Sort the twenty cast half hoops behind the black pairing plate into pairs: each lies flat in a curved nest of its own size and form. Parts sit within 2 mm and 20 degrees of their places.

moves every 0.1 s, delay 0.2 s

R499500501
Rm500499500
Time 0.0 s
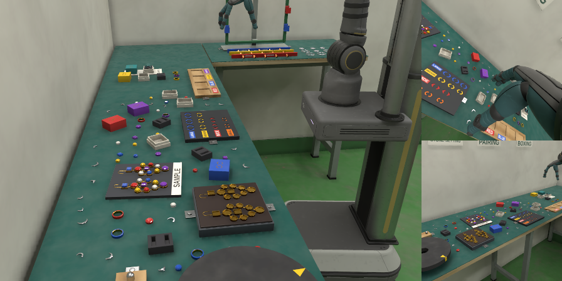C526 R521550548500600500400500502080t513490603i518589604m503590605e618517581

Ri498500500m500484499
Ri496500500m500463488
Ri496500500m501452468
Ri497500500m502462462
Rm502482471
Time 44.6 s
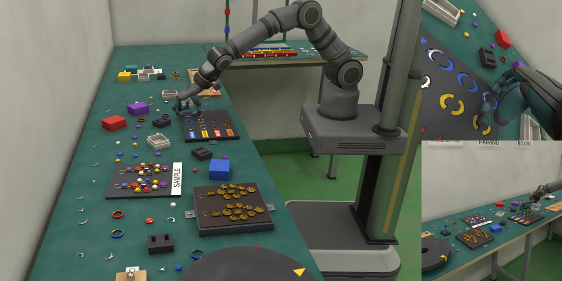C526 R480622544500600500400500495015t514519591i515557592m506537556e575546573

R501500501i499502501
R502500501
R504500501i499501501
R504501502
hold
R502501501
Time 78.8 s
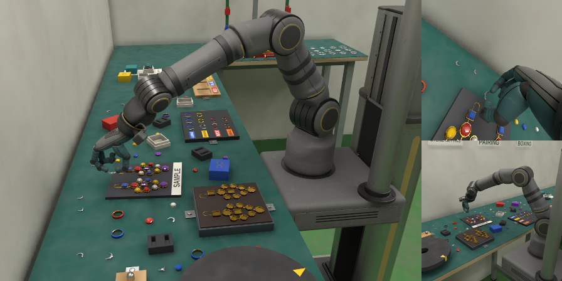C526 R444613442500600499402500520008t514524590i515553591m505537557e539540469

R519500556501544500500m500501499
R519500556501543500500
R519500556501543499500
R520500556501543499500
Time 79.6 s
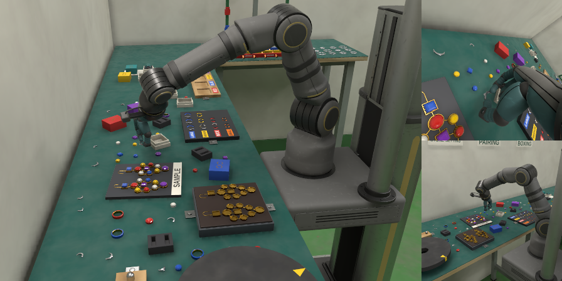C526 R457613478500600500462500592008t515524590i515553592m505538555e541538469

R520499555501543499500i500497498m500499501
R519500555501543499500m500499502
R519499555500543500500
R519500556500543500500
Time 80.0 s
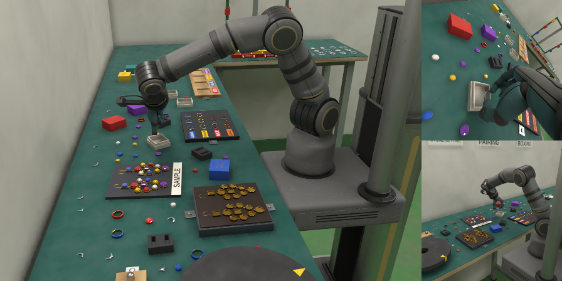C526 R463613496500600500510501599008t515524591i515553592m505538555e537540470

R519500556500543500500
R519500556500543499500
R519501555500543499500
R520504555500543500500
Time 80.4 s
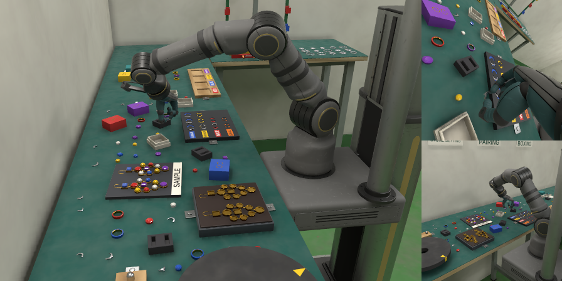C526 R469613514499600500556500583008t515524591i515553592m505537556e530543474

R519508555501542500500
R518515551500540500500i501496499
R516519547500536500500t500503499
R513519537500528500500i501495498m500500499
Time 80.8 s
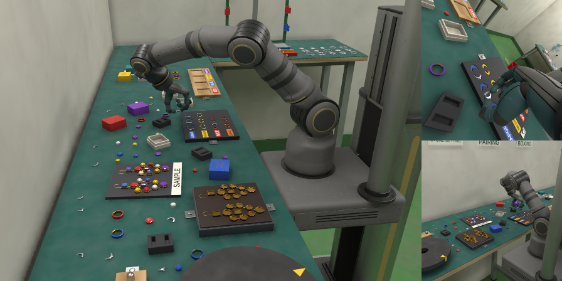C526 R475614532500600500588500547008t515524591i515553592m505537556e521550482

R509516527500520500500t500504499
R505510515500512500500m500501498
Rt500503498i500496498
Rt500503499i500498499m500501500
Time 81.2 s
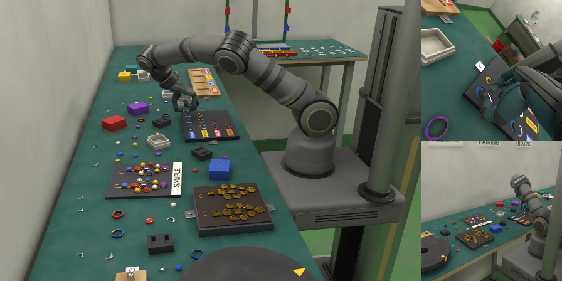C526 R480620545500600500599500513008t515524591i515552592m505537556e515558492

Rm500499501
Rm500499502
hold
hold
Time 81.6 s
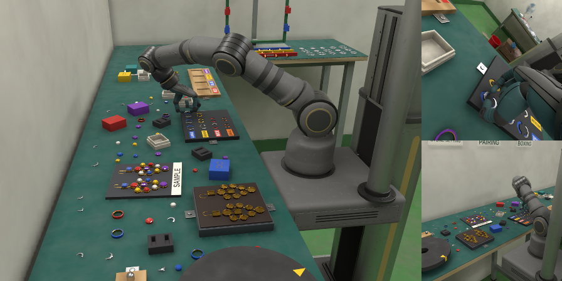C526 R480621547500600500600500508008t514524591i515552592m506537556e514559494

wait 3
R500501500
R501502500
R501503500
R501503500500501501500
hold
hold
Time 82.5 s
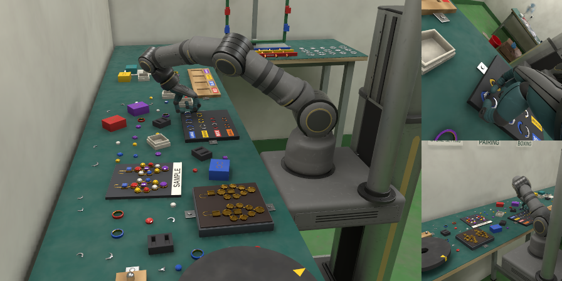C526 R481622547500600500600500508008t514524591i515552592m505537557e514559493

R500500500500500500500
R500500500
hold
hold
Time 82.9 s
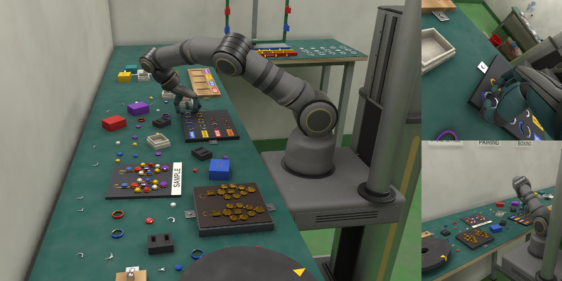C526 R481622547499600500600501507008t514524591i515552592m505537557e514559493

hold
R500500501
hold
Rt500502499
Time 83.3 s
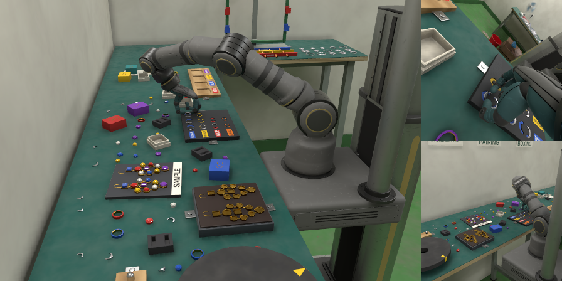C526 R481622547499600500600501507008t514524591i515552592m505537557e514559493

Rt500501500i500499500
Rt500499500i500501500
Rt500498500i500502500
Rt500497500i500503500
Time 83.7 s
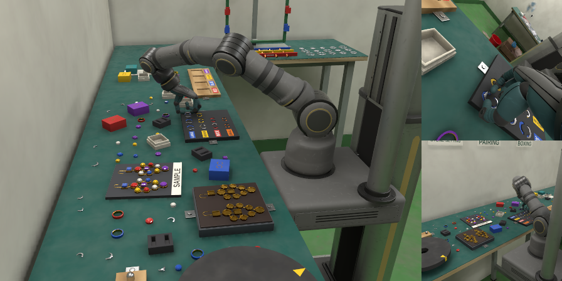C526 R481622547499600500600501507008t514524591i515552592m505537557e514559493

Rt500497500i500503500
Ri500503500
Ri499503500
Ri500501500
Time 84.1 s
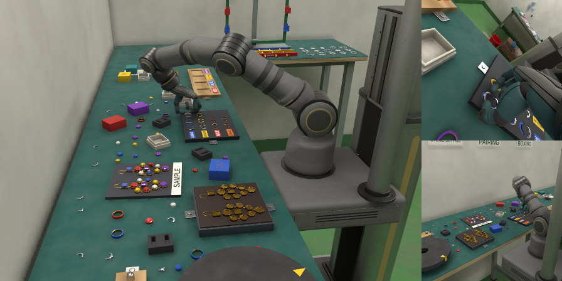C526 R481622547499600500600501507012t514521591i515555592m505537557e514559493

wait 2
R496495503501496500500
R491490508501491500500
R483486515502482500500i500501500m500500502
R477486522503474500500t500501500m500500504
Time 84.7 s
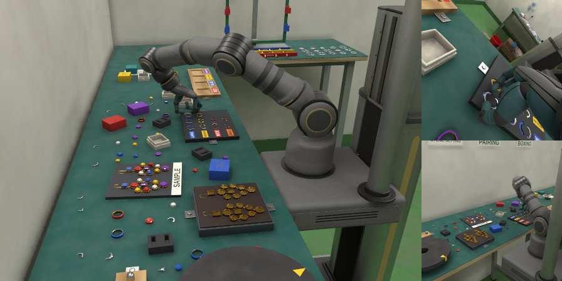C526 R480622548499600500600501509013t514520591i515556591m505537557e514559493

R470490527505467501500m500500504
R466495532505462502500m500500504
R463498534506459503500
R462499536505458504500
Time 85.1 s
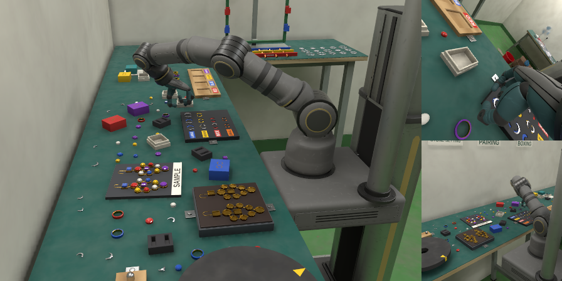C526 R473618555498600504593500537013t514521591i515557591m505537560e513561495

R462499536505458504500
R462500536505458505500
R465504534504461505500
R469507531503464505500
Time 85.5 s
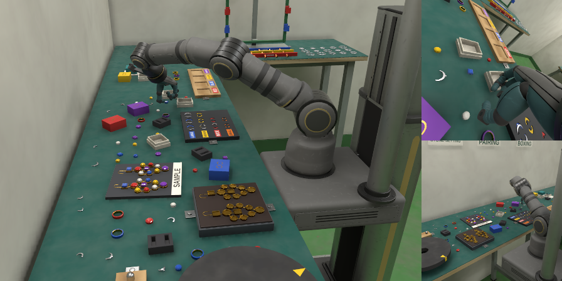C526 R460618566492600506566500575013t514521591i515557591m505537562e512562496

R475511524502472504500
R482511518502479504500
R489509511501488503500
hold
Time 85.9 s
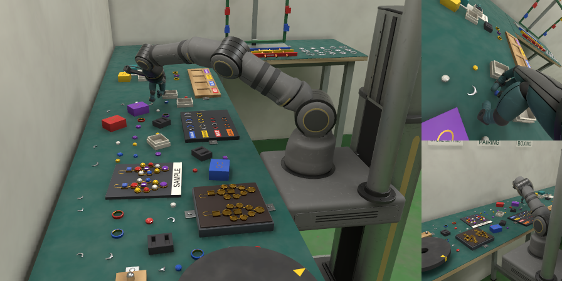C526 R450620576486599505534500594013t514521591i515557591m505537562e513563500

hold
hold
hold
hold
R498500500
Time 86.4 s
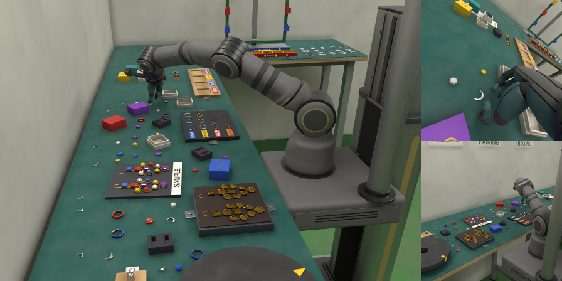C526 R448622577483598504526500596013t514521591i515557591m505537562e513563502

R495502501
R494503502
R493504502
R494503502
R494503502
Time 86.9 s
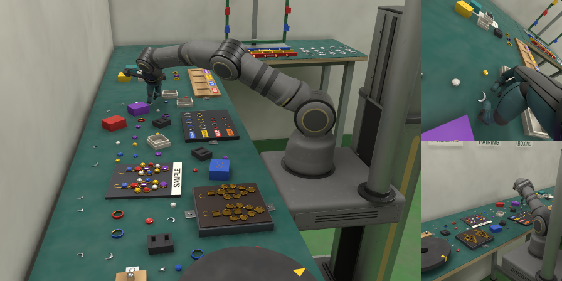C526 R447622578483598505526500596013t514521591i515557591m505537562e512564502

R495503502
R495503501
R496504500
R498504500
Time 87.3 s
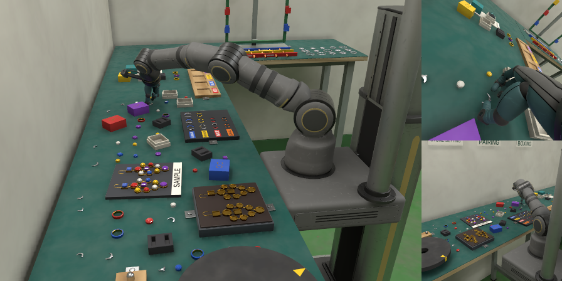C526 R445624578483598505526500596013t514521591i515557591m505537562e511567504

R499505500
R500505500
R500506500
hold
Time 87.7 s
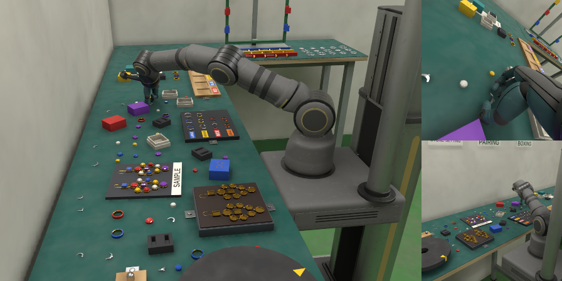C526 R444625579483598505526500596013t514521591i515557591m505537562e511569505

R500499500
Ri499500500
hold
Rt499499500
hold
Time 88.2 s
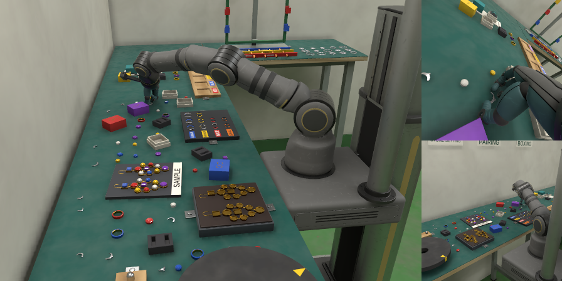C526 R444625578483598504526500596013t515522591i515557591m505537562e511569505

R500500500
Rt500503500i500497500
Rt501505500i501495500
hold
Ri501495500
Rt500501500i500497500
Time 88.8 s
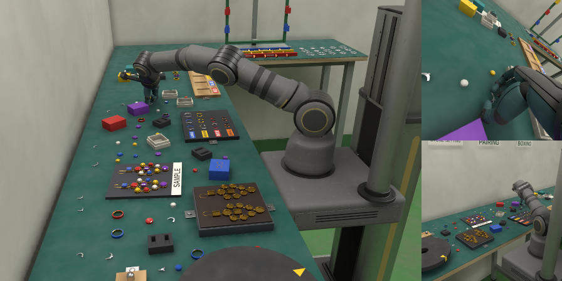C526 R444625578483598505526500596009t514524591i515554592m505537562e511569505

Rt500499499i500498499
Rt500502498i500497498m500500497
hold
Rt501504499i501496499
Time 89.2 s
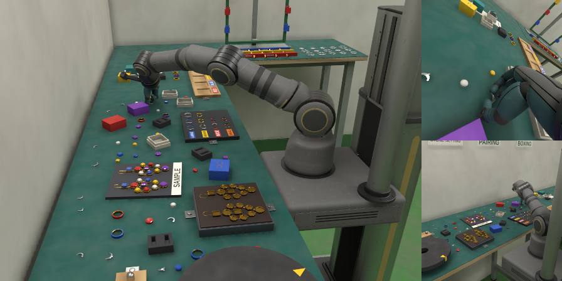C526 R444625579483598505526500596008t514524591i515552592m505537562e511569505

Rt500503499i500497499m500500497
Rt500502499
hold
hold
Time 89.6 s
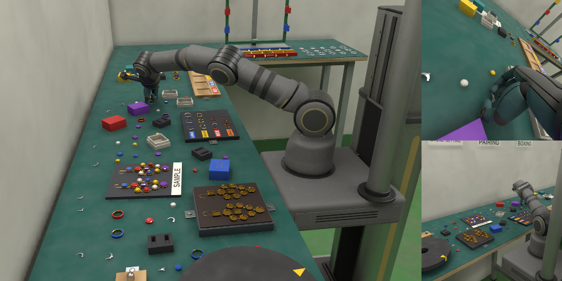C526 R444625578483598505526500596008t515524591i515553592m506537558e511569505

R500496500
R501492500500499500500
R502485498500496500500
R505481496500491500500
R509481491500482500500
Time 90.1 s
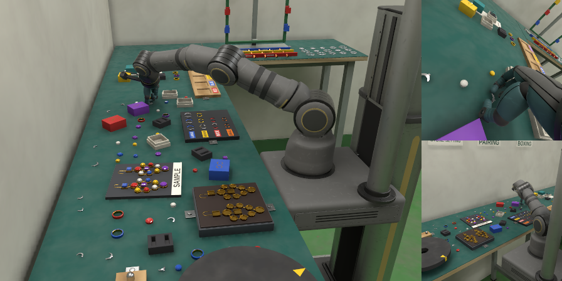C526 R444625578483598504526500597008t515524591i515553592m506537557e511568505

R513484487500474500500
R517490481500466500500
R519495477500461500500
R521499473499458500500
